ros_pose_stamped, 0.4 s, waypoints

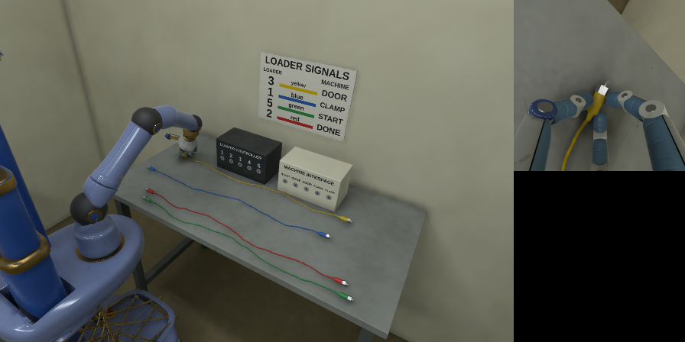R 634 127 19, 20 49 -85, 97 3 24, 19, tips 0 -17 146, 15 9 147, -15 10 147. Base. Camera -392 -905 874, 71 43 -55, 53 -84 3
pose: {position: {x: 0.6337, y: 0.1269, z: 0.0188}, orientation: {x: -0.648, y: -0.711, z: -0.256, w: 0.095}}
gripper: {position: 0.0185}
thumb: {thumb_x: 0.0000, thumb_y: -0.0168, thumb_z: 0.1463}
index: {index_x: 0.0150, index_y: 0.0088, index_z: 0.1471}
middle: {middle_x: -0.0146, middle_y: 0.0098, middle_z: 0.1468}
base: {forward: 0.0000, left: 0.0000, turn_left: 0.000}

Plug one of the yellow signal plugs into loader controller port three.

pose: {position: {x: 0.6366, y: 0.1276, z: 0.0111}, orientation: {x: -0.677, y: -0.693, z: -0.164, w: 0.184}}
gripper: {position: 0.0014}
thumb: {thumb_x: 0.0000, thumb_y: 0.0073, thumb_z: 0.1315}
index: {index_x: -0.0135, index_y: -0.0091, index_z: 0.1249}
middle: {middle_x: 0.0127, middle_y: -0.0085, middle_z: 0.1256}
base: {forward: 0.0002, left: 0.0004, turn_left: 0.001}
